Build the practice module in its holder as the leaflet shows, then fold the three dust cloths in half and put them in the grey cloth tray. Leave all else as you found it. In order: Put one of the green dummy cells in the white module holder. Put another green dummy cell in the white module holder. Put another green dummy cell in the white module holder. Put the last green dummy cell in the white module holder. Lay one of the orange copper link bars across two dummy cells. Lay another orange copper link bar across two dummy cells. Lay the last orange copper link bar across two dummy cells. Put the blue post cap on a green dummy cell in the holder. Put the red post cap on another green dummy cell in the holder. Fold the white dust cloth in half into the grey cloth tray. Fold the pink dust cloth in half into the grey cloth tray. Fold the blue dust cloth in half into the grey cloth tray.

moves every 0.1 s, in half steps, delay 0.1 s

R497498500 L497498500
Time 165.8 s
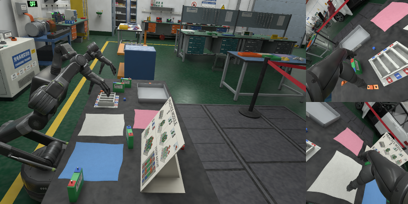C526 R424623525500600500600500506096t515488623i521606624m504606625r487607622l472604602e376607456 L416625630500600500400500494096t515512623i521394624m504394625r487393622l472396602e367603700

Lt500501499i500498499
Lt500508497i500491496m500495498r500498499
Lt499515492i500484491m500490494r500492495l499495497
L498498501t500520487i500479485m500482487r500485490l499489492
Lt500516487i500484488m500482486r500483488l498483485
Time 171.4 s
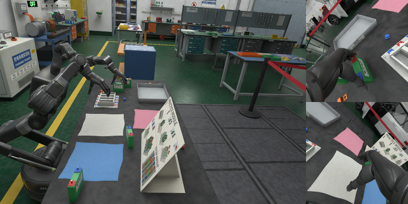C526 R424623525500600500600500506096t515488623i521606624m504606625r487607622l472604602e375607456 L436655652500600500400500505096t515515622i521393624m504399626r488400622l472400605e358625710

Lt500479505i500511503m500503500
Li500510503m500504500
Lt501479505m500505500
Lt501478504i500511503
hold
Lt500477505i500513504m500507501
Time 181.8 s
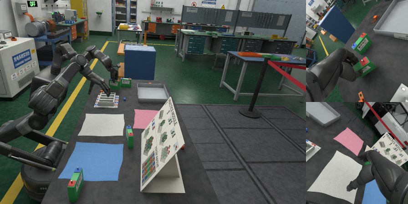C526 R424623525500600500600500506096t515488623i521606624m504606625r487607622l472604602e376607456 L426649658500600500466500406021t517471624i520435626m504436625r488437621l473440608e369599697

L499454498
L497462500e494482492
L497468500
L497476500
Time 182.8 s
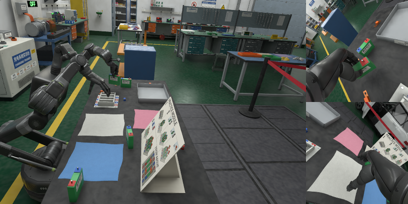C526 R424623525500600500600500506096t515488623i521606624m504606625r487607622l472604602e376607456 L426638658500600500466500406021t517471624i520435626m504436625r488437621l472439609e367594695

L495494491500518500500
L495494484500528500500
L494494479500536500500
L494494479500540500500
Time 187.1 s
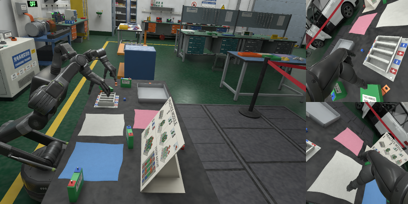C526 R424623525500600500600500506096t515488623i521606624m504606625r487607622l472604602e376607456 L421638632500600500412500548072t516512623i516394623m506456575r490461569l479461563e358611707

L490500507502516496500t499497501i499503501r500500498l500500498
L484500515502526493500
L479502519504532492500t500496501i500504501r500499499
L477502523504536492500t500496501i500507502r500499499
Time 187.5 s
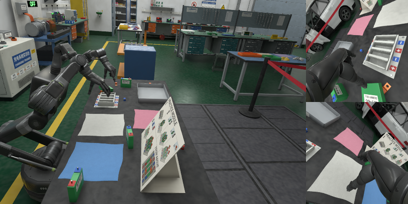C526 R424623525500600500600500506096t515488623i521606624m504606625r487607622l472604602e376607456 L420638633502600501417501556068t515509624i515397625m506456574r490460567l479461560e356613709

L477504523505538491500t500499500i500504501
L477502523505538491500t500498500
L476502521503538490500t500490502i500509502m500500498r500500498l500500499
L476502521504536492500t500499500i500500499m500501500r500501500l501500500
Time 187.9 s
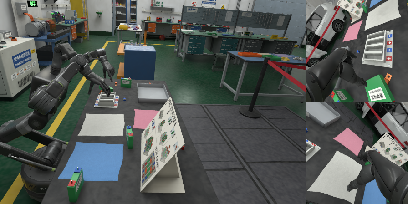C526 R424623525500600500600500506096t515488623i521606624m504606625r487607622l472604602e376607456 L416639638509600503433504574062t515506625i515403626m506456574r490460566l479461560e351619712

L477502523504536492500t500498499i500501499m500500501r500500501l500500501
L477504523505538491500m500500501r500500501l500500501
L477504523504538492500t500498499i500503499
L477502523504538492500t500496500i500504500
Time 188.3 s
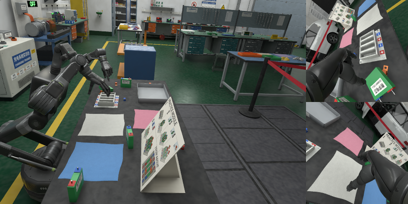C526 R424623525500600500600500506096t515488623i521606624m504606625r487607622l472604602e376607456 L412640642515599502453505588056t515501625i515405626m506456574r490460566l479461560e345623714

L479502521504538492500t500494500i500505500
L479504521505538491500t500494500i500505500
L479504519505536491500t500495500i500505500
L479504519504536492500t500495500i500505500
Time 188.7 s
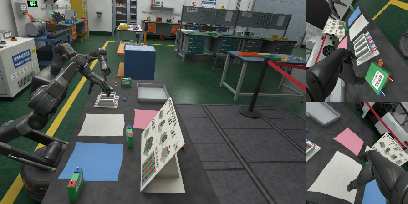C526 R424623525500600500600500506096t515488623i521606624m504606625r487607622l472604602e376607456 L408640646522598500477505597047t515496624i515411625m506456574r490460566l479461560e342626715

L481504517504538492500t500493500i500506500l500500499
L481506517504538492500t500483499i501517499m500500497r500500497l500500498
L481506517505538491500t500498500i500503500m500501500r499500500l501500500
L481506517503538490500t500501500i500501500m500500501r500500501
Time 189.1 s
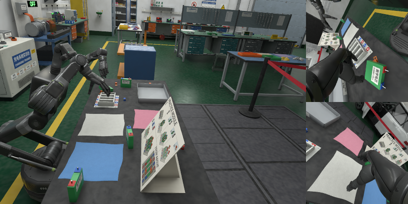C526 R424623525500600500600500506096t515488623i521606624m504606625r487607622l472604602e376607456 L405642649527596497502503600033t515487624i515421625m506456574r490460565l478461559e339628715

L478508517503538490500t500502500i500498500l500500501
L473514521498536491500t500497500i500505500
L471518525495536491500t501488499i501514498m500500498r500500498l500500498
L470522526495536491500t500497500i500502500m500500499r499500500l501500500
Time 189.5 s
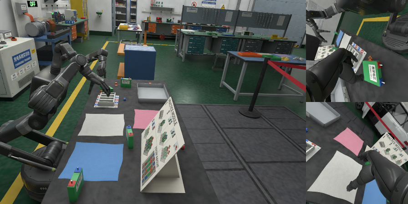C526 R424623525500600500600500506096t515488623i521606624m504606625r487607622l472604602e376607456 L401644653532594491526501597030t515485624i515424625m506456574r490460566l478461560e337629716

L470522523495538491500t500493499i500505499r500500499l501500500
L472524519495536491500t499501501i499496501m500500501r500500501l500500501
L473524518494536489500t500497500i500503500
L474526515494536489500t501487498i502513498m500500498r500499498l500499498
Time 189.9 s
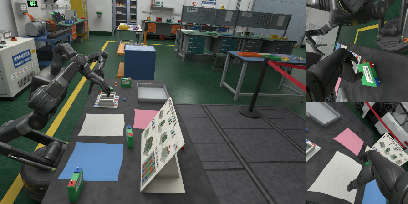C526 R424623525500600500600500506096t515488623i521606624m504606625r487607622l472604602e376607456 L396648657534592479549502587020t515478624i516430625m506457573r490460565l479461559e331632716

L474524515494538489500t500497500i500502500m500500501r500499500l501500500
L478522514494534492500t500494499i500504499m500499500r500500499l501500500
L480520513495530494500t499505501i498495501m500500502r500500501
L485516509498524494500t499503501i499497501l500500501
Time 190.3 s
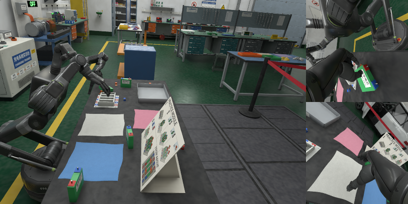C526 R424623525500600500600500506096t515488623i521606624m504606625r487607622l472604602e376607456 L391653660534588467568501573011t516472624i516435624m506457574r490459565l479461559e327634716

L488510507499518496500r500500501
L492504503
hold
L499498498500500500500
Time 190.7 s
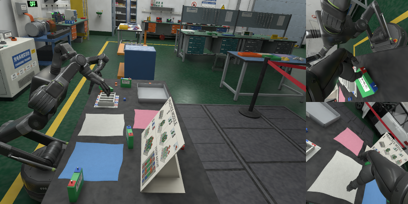C526 R424623525500600500600500506096t515488623i521606624m504606625r487607622l472604602e376607456 L389656661532587462577500564016t515475624i515432625m506457575r490460566l479461560e326634716

L499498498
hold
L499500498t500499500
L500504497
L502508496t500498500
L501508494t500494499i500504499m500500499r500500499l500500499
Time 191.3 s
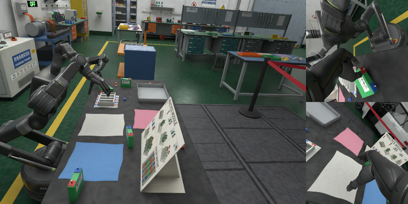C526 R424623525500600500600500506096t515488623i521606624m504606625r487607622l472604602e376607456 L389656661532587462577500564015t515474625i515432625m506457575r490460566l479461560e326634716

L501508494t500499500i500501500r500501500l500500499
L501510494r500501500l501500500
L502510496t500501500r500500501l500500501
L502510496t500498500i500502500r500499500
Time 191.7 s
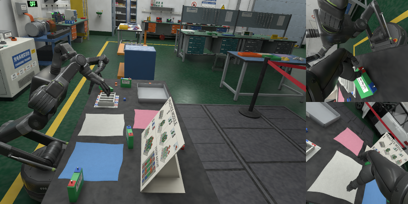C526 R424623525500600500600500506096t515488623i521606624m504606625r487607622l472604602e376607456 L390658660532587462577500564012t515472624i515433625m506457574r490460566l479461559e327634716

L504510495t500499500i499500500m500500501
L502510493t500501500i500501500
L502510493t500501500
L501508494t500498500i500502500l501500499
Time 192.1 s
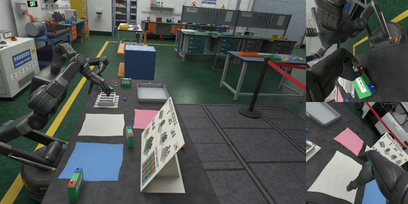C526 R424623525500600500600500506096t515488623i521606624m504606625r487607622l472604602e376607456 L391661660532587462577500564011t515471624i515434625m506457574r490459566l478461560e327634716

L501508494t501493499i501506499m500500498r500500499l501500498
L501510494t500498500i500502500m500499500r500501500l501500500
L502510496t500501500
L502508496m500500501r500500501l500500501
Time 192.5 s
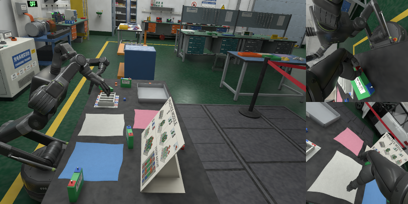C526 R424623525500600500600500506096t515488623i521606624m504606625r487607622l472604602e376607456 L391663659532587462577500564006t516468624i516438625m506457573r490460565l479461559e327634716

L502506496
hold
hold
hold
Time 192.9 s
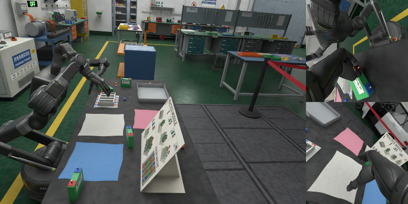C526 R424623525500600500600500506096t515488623i521606624m504606625r487607622l472604602e376607456 L392664658532587462577500564009t515470624i516437625m506457574r490460566l479461560e328634716

Lt500496500i500503500
Lt500495500i500505500
hold
Lt500496500i501505500
Lt500496500i500501500
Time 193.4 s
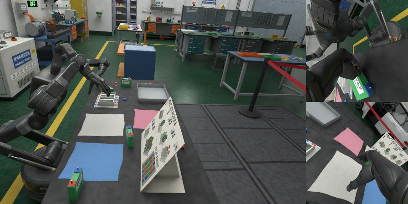C526 R424623525500600500600500506096t515488623i521606624m504606625r487607622l472604602e376607456 L392664658532587462577500564003t515466624i516440626m506457574r490460566l479461560e328634716

Lt499500500i500501500
Lt500496499i501506498m500500499r500500499l500500499
Lt501492497i502510497m500500497r500500497l500500497
Lt501489496i502513495
Lm500500497r500500497l501500497
Lm500500497r500500497l501499497
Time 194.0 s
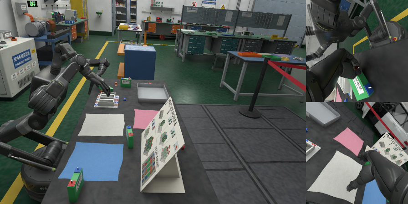C526 R424623525500600500600500506096t515488623i521606624m504606625r487607622l472604602e376607456 L392664658532587462577500564002t515465624i516441626m507456572r490460564l479461557e328634716

Li502512496m500500497r500500497
Lm500500497r500500497l500500498
Lm500500497r500500497l500500498
hold
Lm500500497r500499498l500499498
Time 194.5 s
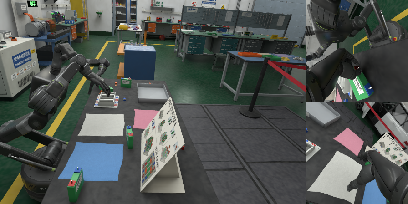C526 R424623525500600500600500506096t515488623i521606624m504606625r487607622l472604602e376607456 L392664658532587462577500564002t515466624i516441626m507456567r491460559l479460553e328634716

hold
Lm500500497r499499498
hold
Lm500499498r499499499l500499499
hold
hold
Lr500498499
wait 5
Lt501491497i502510497m500500501r500501501l500500501
Lt500497499i500503499m500500502r500501502l501502503
Lt499502500i499497500m500501506r500503506l501503505
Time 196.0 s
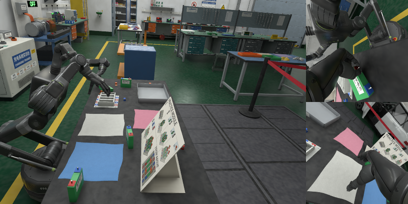C526 R424623525500600500600500506096t515488623i521606624m504606625r487607622l472604602e376607456 L392664658532587462577500564003t515466624i516441626m507455563r490457556l478458551e328634716

Lt499504500i499495500m499501510r500502506l500501504
Li499494500l500501503
Li500497500r500500502
Lm500500502r500500502l501500502
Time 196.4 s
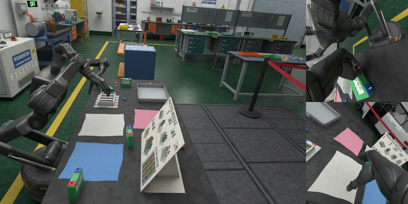C526 R424623525500600500600500506096t515488623i521606624m504606625r487607622l472604602e376607456 L392664658532587462577500564007t515469624i515437626m506456572r490460562l478461556e328634716

Li500501500r500500502l501500502
Lr500500502
Lr500500502l500500502
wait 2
L499498498508498507500
L500496497514498512500
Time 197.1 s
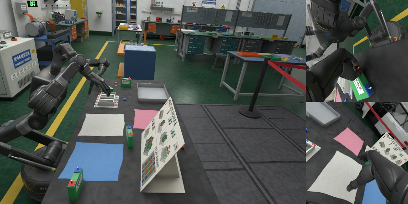C526 R424623525500600500600500506096t515488623i521606624m504606625r487607622l472604602e376607456 L392664658532587462577500564008t515470624i515437626m506457574r490460566l479461560e328634716

L502496496521500517500
L502496496521500517500
L501496494521500517500
L501496494519500515500
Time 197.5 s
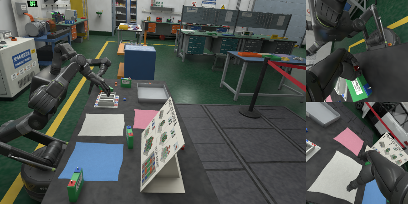C526 R424623525500600500600500506096t515488623i521606624m504606625r487607622l472604602e376607456 L392665658523594473576500565008t515470624i515437626m506457574r490460566l479461560e334633716

L500496497513500510500
hold
hold
hold
Lt500498500i500503500
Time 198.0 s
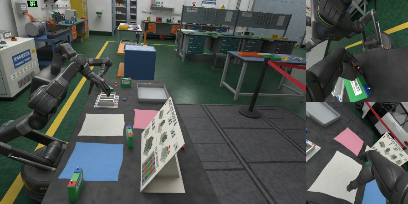C526 R424623525500600500600500506096t515488623i521606624m504606625r487607622l472604602e376607456 L392664658517597480576500565008t515470624i515437626m506457574r490460566l479461560e340632715

Lt500495500i500505500
Li500506500
Lt500496500i501506500
Lt500496500i501506500
Lt500496500i501506500
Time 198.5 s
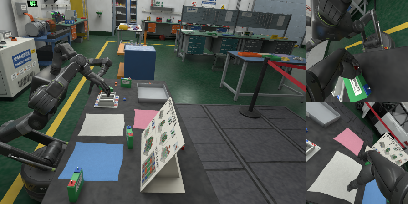C526 R424623525500600500600500506096t515488623i521606624m504606625r487607622l472604602e376607456 L392664658517597480576500565000t515465624i516443626m506456574r490460566l479461560e340632715

Lt500499500
Lt501496498i501506497m500500499r500500499l500500499
Lt501491497i501509496m500500497r500500497l501500497
Lt501488496i502511495
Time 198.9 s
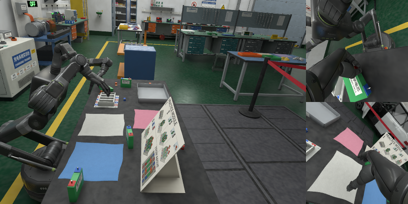C526 R424623525500600500600500506096t515488623i521606624m504606625r487607622l472604602e376607456 L392664658517597480576500565000t515464625i517447626m506456574r490460566l479461560e340632715

Li502510496m500500497r500500497l501499497
Lm500500497r500500497l501500497
Lm500500497l500500498
Lm500500497r500500497l500500498
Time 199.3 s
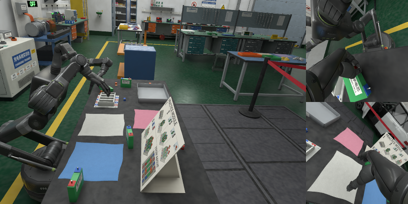C526 R424623525500600500600500506096t515488623i521606624m504606625r487607622l472604602e376607456 L392664658517597480576500565000t515463624i517447625m506456569r490460561l479461555e340632715

hold
Lm500500497r500499497l500499498
hold
Lm500500497r500499498l500499498
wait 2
L498494497504500502500m500499499r499499499l500499499
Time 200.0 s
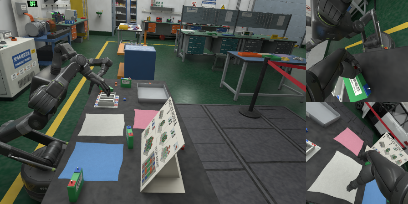C526 R424623525500600500600500506096t515488623i521606624m504606625r487607622l472604602e376607456 L392664658517597480576500565000t515463624i517447625m506456564r490459557l478459552e340632715

L498492497505502504500
L499488496508502507500
L502486496509500508500r500498499
L505482494513500510500
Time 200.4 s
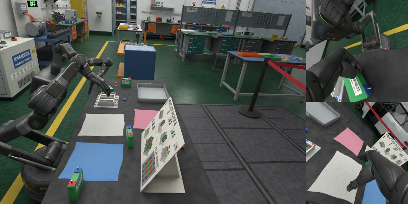C526 R424623525500600500600500506096t515488623i521606624m504606625r487607622l472604602e376607456 L392663658514598483577500564000t515463624i517447625m506455563r490458556l478458551e342631715

L507480492516500511500
L507478490518500514500
L507478487519500515500
L508478484518500517500
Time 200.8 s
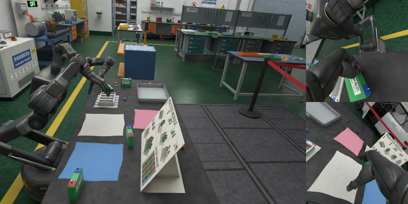C526 R424623525500600500600500506096t515488623i521606624m504606625r487607622l472604602e376607456 L393660657506600494577500564000t515463624i517447625m506455563r490457556l478458551e349629714

L508478481518500517500e554478481
L510480480519500515500e550472479
L510482480519500515500e555478476
L510482477519500515500e553480474
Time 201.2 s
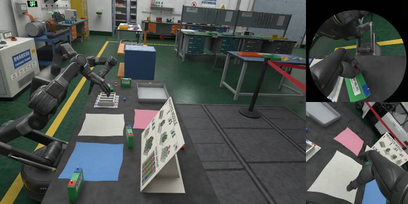C526 R424623525500600500600500506096t515488623i521606624m504606625r487607622l472604602e376608456 L395657654495600506577500564000t515463624i517447625m506455563r490457556l478458551e359625710

L509486475518500517500
L513482475518500514500
L513484477518500514500
L516484478519500515500
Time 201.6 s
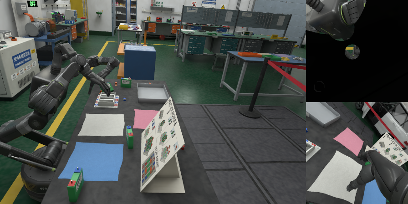C526 R424623525500600500600500506096t515488623i521606624m504606625r487607622l472604602e376607456 L397654650485597518576500564000t516462624i517446625m506455563r490457556l478458551e369622705

L517484477518500517500
L519484475518500517500e548470458
L519486475519500515500e543456454
L519488475519500515500e539450452
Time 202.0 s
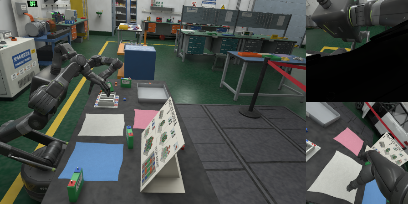C526 R424623525500600500600500506096t515488623i521606624m504606625r487607622l472604602e376607456 L400651646474592530576500565000t516462624i517446626m506455563r490457556l478458551e378618698

L518490474518500514500e538448448
L520492474518500514500e533446442
L520492474518502514500e534444436
L517498477517502515500e533448432
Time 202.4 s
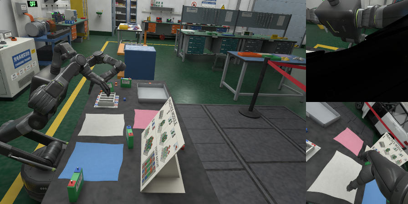C526 R424623525500600500600500506096t515488623i521606624m504606625r487607622l472604602e375607456 L404649641466584541576499564000t516462624i517446626m506455563r490457556l478458551e385608689

L517498477515500513500e526448432
L514500479514500512500e522452433
L513502480513500510500e522458430
L512502483511500511500e522466430
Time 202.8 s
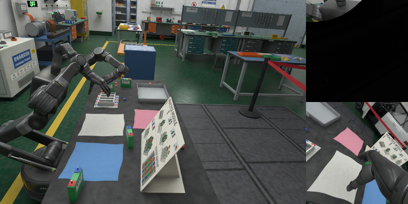C526 R424623525500600500600500506096t515488623i521606624m504606625r487607622l472604602e376607456 L407649638458576550577500564000t517462624i517446625m506455563r490457556l478458551e390598676

L512502486510500510500e517472437
L505502491506500505500e510482457
hold
hold
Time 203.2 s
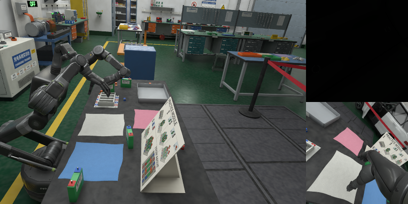C526 R424623525500600500600500506096t515488623i521606624m504606625r487607622l472604602e376607456 L409649635454570555577500564000t517462624i517446625m506455563r490457556l478458551e393592664

hold
L497500502
L498498501
Lt498490497
hold
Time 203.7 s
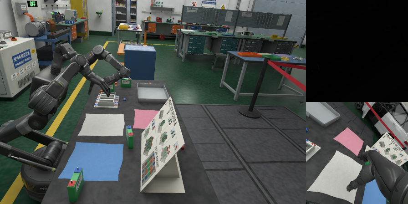C526 R424623525500600500600500506096t515488623i521606624m504606625r487607622l472604602e376607456 L409649635455570555577500564000t517462624i517446625m506455563r490457556l478458551e393592664

hold
L498498501
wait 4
Lt499495498i500506498
Lt500499500i500501500
Lt500501500i500499500
Lt500502500i500499500
Lt500502500i500498500
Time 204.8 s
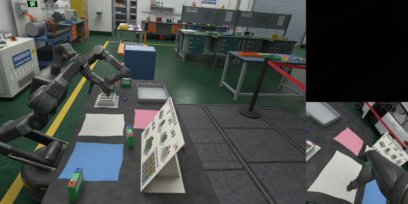C526 R424623525500600500600500506096t515488623i521606624m504606625r487607622l472604602e376607456 L409649635454570554577500564000t516463624i516445626m506455563r490457556l478458551e393592664

Lt500503500i500497500
Lt499509500i499491500m500500502r500502504l500501503
Lt499507500m500501507r500501503
Lm500500505r500502507l501502506
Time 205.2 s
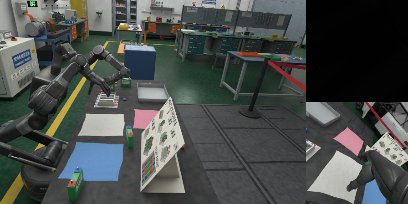C526 R424623525500600500600500506096t515488623i521606624m504606625r487607622l472604602e376607456 L409649635455571554577500564004t516467624i516441626m506455564r490457557l478459551e393592664

Lm500500503r500501504l500501503
Lm500500502r500500504l500500503
Lm500500502r500500502l500500502
Lm500500502r500500502
Lm500500502
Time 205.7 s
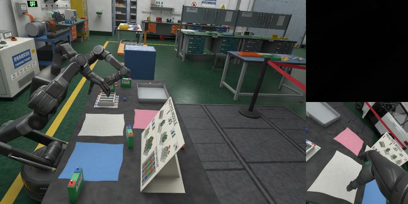C526 R424623525500600500600500506096t515488623i521606624m504606625r487607622l472604602e376607456 L409649635454571554577500564012t515472624i516435626m506456570r490459564l478460558e393592664

Lm500500502r500500502l501500501
Lm500500502r500501501
Lm500500502r500501501
Ll500501501
Lm500500501
L497500502m500500501
Le502498493
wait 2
